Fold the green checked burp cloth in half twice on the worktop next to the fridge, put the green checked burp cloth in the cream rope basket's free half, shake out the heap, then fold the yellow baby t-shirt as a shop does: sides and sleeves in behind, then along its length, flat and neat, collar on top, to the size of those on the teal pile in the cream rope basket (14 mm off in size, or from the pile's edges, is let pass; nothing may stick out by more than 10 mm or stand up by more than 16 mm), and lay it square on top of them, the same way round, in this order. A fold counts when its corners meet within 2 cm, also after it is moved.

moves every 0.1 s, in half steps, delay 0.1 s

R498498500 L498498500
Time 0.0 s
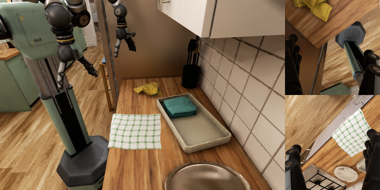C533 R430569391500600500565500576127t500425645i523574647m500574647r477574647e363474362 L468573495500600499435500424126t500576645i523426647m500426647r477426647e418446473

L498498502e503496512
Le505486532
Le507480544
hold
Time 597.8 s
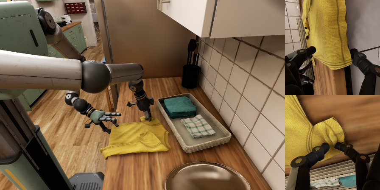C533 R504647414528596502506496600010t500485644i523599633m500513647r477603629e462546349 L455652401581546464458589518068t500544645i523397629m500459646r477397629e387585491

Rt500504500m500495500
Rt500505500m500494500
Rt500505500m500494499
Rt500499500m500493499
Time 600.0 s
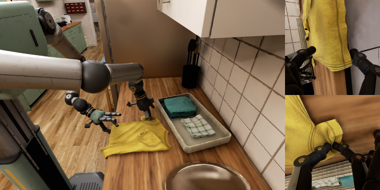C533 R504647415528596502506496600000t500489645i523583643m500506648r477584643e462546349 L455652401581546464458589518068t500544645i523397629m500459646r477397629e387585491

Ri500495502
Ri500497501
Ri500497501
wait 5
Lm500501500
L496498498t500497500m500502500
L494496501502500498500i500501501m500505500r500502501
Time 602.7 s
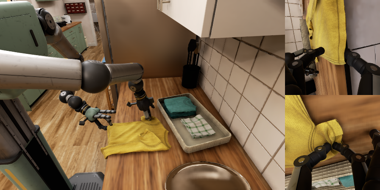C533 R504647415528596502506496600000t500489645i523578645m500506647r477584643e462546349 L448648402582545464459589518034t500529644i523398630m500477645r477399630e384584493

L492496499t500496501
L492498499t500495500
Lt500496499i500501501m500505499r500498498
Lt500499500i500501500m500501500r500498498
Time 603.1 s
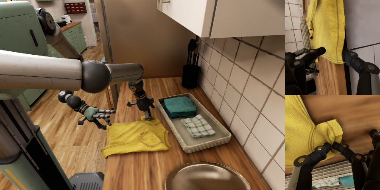C533 R504647415528596502506496600000t500489645i523578645m500506647r477584643e462546349 L447647402582545464459589519029t500525645i523397629m500479646r477400631e383583494

Lt500499500r500497497
Lt500499500i500499499m500498500
Li500496496
Li500496496m500499500
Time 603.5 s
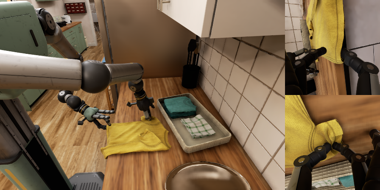C533 R504647415528596502506496600000t500489645i523578645m500506647r477584643e462546349 L447647402582545464459589519026t500523645i523401632m500480646r477400632e383583494

hold
Li500497498
Li500498498
Li500496497
Li500498498
L498498502
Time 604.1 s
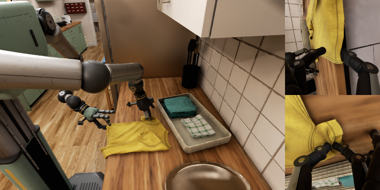C533 R504647415528596502506496600000t500489645i523578645m500506647r477584643e462546349 L447647402582545464459589519026t500523645i523398630m500479646r477400632e383583493

L497498506498502502500
L497498506i500498498
L499498506i500498498r500497497
R496504498 L498500502t500496500m500503500
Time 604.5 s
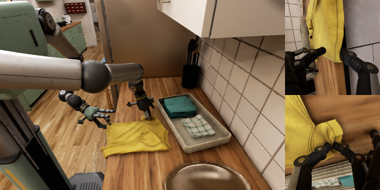C533 R504647415528596502506496600000t500489645i523578645m500506647r477584643e462546349 L447647403581546463458589518026t500523645i523400631m500479646r477400632e383582495

L498502502t500495500m500504500
L498504502e508500501
L496504502t500495500m500504500r500497497
L496504500t500495500m500504500
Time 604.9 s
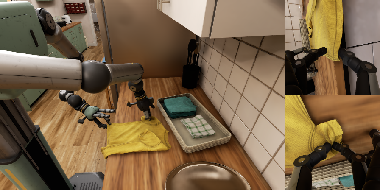C533 R504647415528596502506496600000t500489645i523578645m500506648r477584643e462546349 L446647404581546463458589518019t500519645i523400632m500482646r477400632e383582496

L496504500m500504500
Lt500495500m500504500
L498502498t500495500m500504500
L496504500m500504500
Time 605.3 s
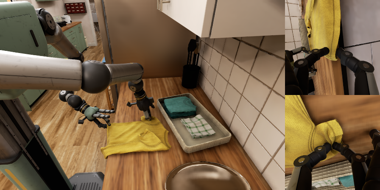C533 R504647415528596502506496600000t500489645i523578645m500506648r477584643e462546349 L446648405581546463458589518011t500515645i523400632m500486646r477401632e384582496

L496504500t500495500m500504500
Lt500495500m500504500
L498502498m500504500
Lt500495500m500505500
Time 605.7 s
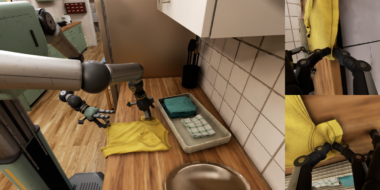C533 R504647415528596502506496600000t500489645i523578645m500506648r477584643e462546349 L446649405581546463458589518002t500510645i523400632m500490646r477401632e383582496

Lt500494500m500506500
Lm500507499
Lt500496498m500506498
Lt500491496i500499499m500512495r500498498
Lt500489495i500503503m500515493r500502502
Li500506505r500505504
Li500507505r500506505
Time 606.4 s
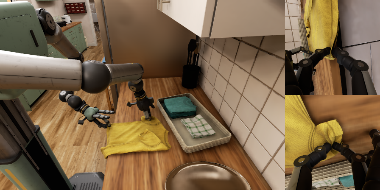C533 R504647415528596502506496600000t500489645i523578645m500506648r477584643e462546349 L445650405581546463458589518000t500509646i523401633m500491648r477402633e383582495

R498502498 L500498498502500498500i500507505r500506504
R498500498502498502500 L500496498506502497500r500505504
R498498498 L498494498510506497500i500506504
R498494496502500502500 L498492498511508495500i500506504
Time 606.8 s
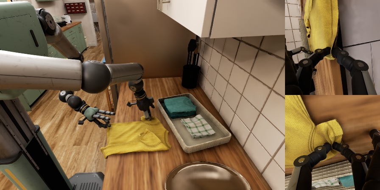C533 R504647415528596503505496600000t500489645i523578645m500506648r477584643e462546349 L446649405581545464459589520000t500509646i523409638m500491648r477411640e383582495

R497488494502498502500 L498490496515510492500
R497486492502498504500 L497488494519512492500
R499484490504498504500 L497486494523514489500r500501500
R499484490504496502500 L499488494523514489500
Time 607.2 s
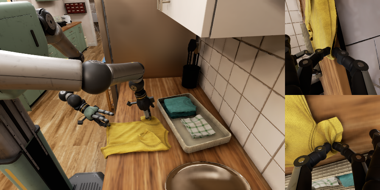C533 R504645414526597504504494600000t500489645i523577645m500506648r477584643e463546346 L445647404581546463465588533000t500509646i523414642m500491648r477411640e384581496

R501484488504496502500 L499488492523514489500r500502501
R499484488504498504500 L499488492523514489500r500505503
R499486488502498504500 L497490494523514489500r500506503
R498486486502498504500 L497490492525514489500
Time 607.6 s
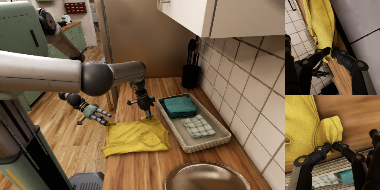C533 R505642412524597508502491600000t500489645i523577645m500506648r477584643e466544341 L446645403580546462477583551000t500509646i523415642m500491648r477413641e385581497

R498486486504498504500 L499490490525516489500
R498486484504496504500 L499490490523516489500r500504502e516498500
R498486482504496504500 L499490490525516489500
R500488482506498503500 L499492490527518487500r500504502
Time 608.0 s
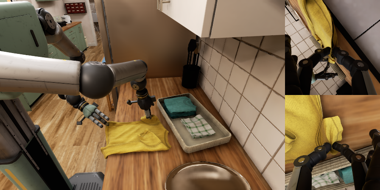C533 R504639410521597511500489599000t500489645i523577645m500506648r477584643e467543336 L446643402580547461490573567000t500509646i523415642m500491648r477419644e386580497

R500488480509498505500 L499492488529518487500
R500488478509496505500 L499492488531518487500
R499488476509496505500 L497492486529518487500
R499488474511498505500 L497494486529518487500
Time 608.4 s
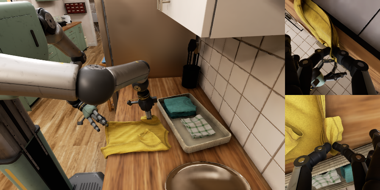C533 R505637406517597517499483599000t500489645i523577645m500506648r477584643e469542328 L446642400579548461506557582000t500509646i523415642m500491648r477422645e388581496

R499490474511498505500 L498494484531518487500
R499490472509496505500 L500492482529518487500
R501490472509496505500 L498494484527518489500
R499490472509498505500 L498494486527516489500
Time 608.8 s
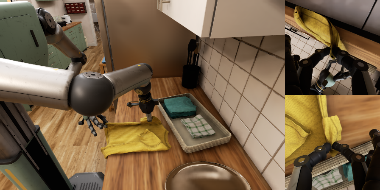C533 R505635401513596524497476597000t500489645i523577645m500506648r477584643e470542318 L446640397578549461523536590000t500509646i523415642m500491648r477422645e389582494

R497492476507498505500 L498494486523514489500
R500492482504498504500 L499496488517512492500e513504493
R500496486 L497498492511508495500
R499498490502500500500 L497498494508504497500
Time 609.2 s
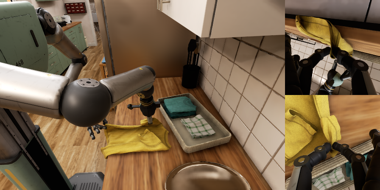C533 R505634396510595529497472596000t500489645i523577645m500506648r477584643e469542311 L446640394577550461534519592000t500509646i523415642m500491648r477422645e390584493

R497498494 L498498496504502498500
hold
hold
hold
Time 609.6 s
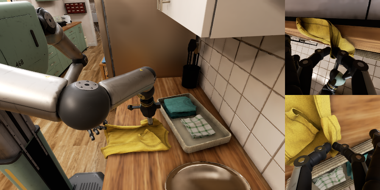C533 R505634395510595529497471596000t500489645i523577645m500506648r477584643e469542309 L446639394577550461537515592000t500509646i523415642m500491648r477422645e390584492

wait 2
R498498496 L498500496502502500500
R497498492502498502500 L498500496506504497500
R499498488504498502500e501496490 L497500494510506495500
R498498486506498501500 L497500490511508493500
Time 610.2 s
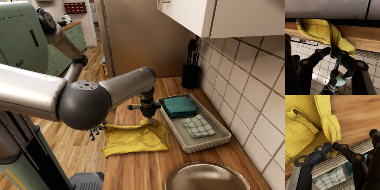C533 R505634394509595530496470595000t500489645i523577645m500506648r477584643e469542308 L446640393577550461538513592000t500509646i523415642m500491648r477422645e391584492

R500500482506498501500 L499500488515510490500
R500500480508498503500 L499500488519512490500
R500500478508498503500 L498502486523514489500
R499502476508498503500 L497502486523514487500
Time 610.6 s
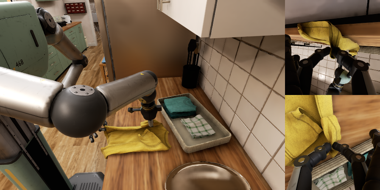C533 R505634391507594535495466594000t500489645i523577645m500506648r477584643e468543303 L446640392577549460545500589000t500509646i523415642m500491648r477422645e391585491

R498504478508498503500 L497502488523514487500
R498504480508498503500 L497504488523514487500
R500504480510496503500 L499504488523516487500
R500504480510496503500 L499504488523516487500
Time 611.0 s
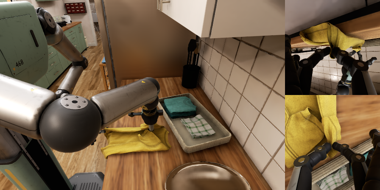C533 R505635387504591540495460592000t500489645i523577645m500506648r477584643e467544297 L446641389578549461554481582000t500509646i523415642m500491648r477422645e392587488

R500504480508496501500 L499504488521514488500e513506489
R498506482506496501500 L497504490521512486500e511508487
R498508482506498503500 L497506490521512486500
R498508484506498503500 L497508490521512486500
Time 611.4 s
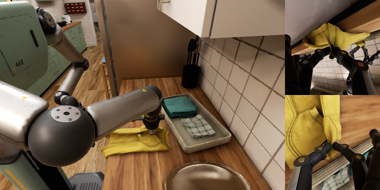C533 R506636383501589546493454589000t500489645i523577645m500506648r477584643e465546292 L446642387578548460559462571000t500508646i523415642m500491648r477422645e393589486

R500508484508496501500 L499506490521514486500
R500508486508496501500 L497506490521514486500
R498510486506496503500 L497508492519512488500
R499510488506496503500 L497508492517510488500
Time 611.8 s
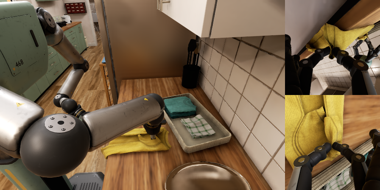C533 R506638380499586551491449586000t500489645i523577645m500506648r477584643e463547289 L446644385579546460561446558000t500508646i523415642m500491648r477422645e394590483

R499508490 L499506494515508490500
R499506490504498500500 L498504496513508493500
R497504494 L498502496507506493500
R498504496502500502500 L498502498504504496500
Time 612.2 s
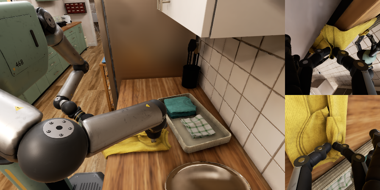C533 R506640378496584554490446584000t500489645i523577645m500506648r477585643e462549288 L446645384580545460560435547000t500508646i523415642m500491648r477422645e394592482

hold
L498500500502500500500
hold
hold
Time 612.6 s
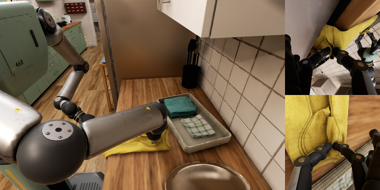C533 R506641377496584555491445583000t500489645i523577645m500506648r477585643e462549288 L446646383580544459560433545000t500508646i523415642m500491648r477422645e394592481

hold
hold
hold
R498498502
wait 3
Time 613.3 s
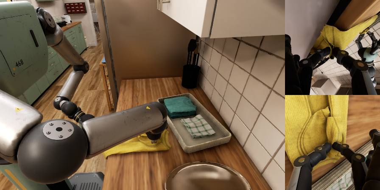C533 R506641378496584555491445583000t500489645i523577645m500506648r477585643e462549288 L446646383580544459560433545000t500508646i523415642m500491648r477422645e394592481

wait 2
Ri500501500m500485493r500503498
Rt500505497i500508496m500492495r500505497
R496498498t500497499i500517491m500504498r500510493
Rt500492500i500518489m500511499r500516488
Rt500491501i500516488m500512500r500512491
Rt500493501i500510492r500509493
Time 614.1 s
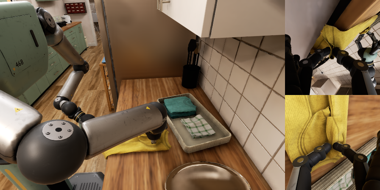C533 R506641377496584555491445583005t500487644i523593637m500509646r477591639e462549288 L446646383580544459560433545000t500508646i523415642m500491648r477422645e394592481

Rm500504500
Ri500508493m500501500r500504496
Ri500504496r500504496
R498498498i500502498
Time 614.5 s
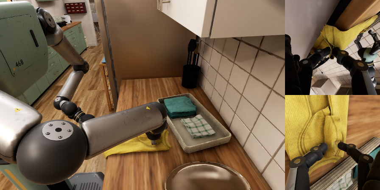C533 R506641377496584555491445583020t500481645i523600631m500518647r477599632e462549288 L446646383580544459560433545000t500508646i523415642m500491648r477422645e394592481

hold
hold
R498496498
R498494498
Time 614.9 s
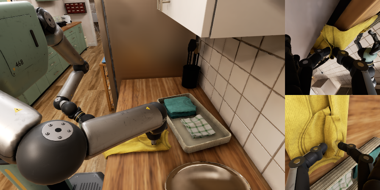C533 R506641377496584555491445583021t500480645i523603629m500518647r477599633e462549288 L446646383580544459560433545000t500508646i523415642m500491648r477422645e394592481

R498494498498500498500
R498492502492502497500
R496488504484504498500
R493484511479504496500
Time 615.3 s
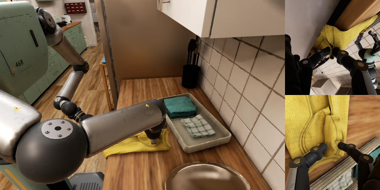C533 R506640377497586551491449586021t500480645i523603629m500518647r477599633e462548288 L446646383580544459560433545000t500508646i523415642m500491648r477422645e394592481

R491484513477504496500
R491486513477506496500
R492486515477506496500e519474542
R490492515479504496500
